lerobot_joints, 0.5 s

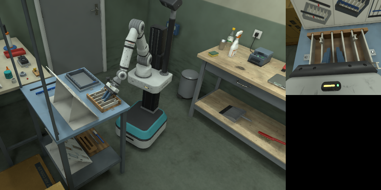R joints -8 24 127 -128 21 -33, 615 15 32, 68 -19 -71, -27 -96 0, 18. Torso joints 425. Base. Camera 1565 912 1071, -68 -41 -60, -56 83 7
{"j1.pos": -8.2, "j2.pos": 23.7, "j3.pos": 127.4, "j4.pos": -127.8, "j5.pos": 21.4, "j6.pos": -33.0, "grip.pos": 16, "t1.pos": 424.9, "forward.pos": 0.0, "left.pos": 0.0, "turn_left.pos": 0.0}

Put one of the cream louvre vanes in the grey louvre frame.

{"j1.pos": -8.2, "j2.pos": 23.0, "j3.pos": 127.4, "j4.pos": -126.4, "j5.pos": 21.0, "j6.pos": -34.5, "grip.pos": 0, "t1.pos": 425.0, "forward.pos": 0.0, "left.pos": 0.0, "turn_left.pos": 0.0}
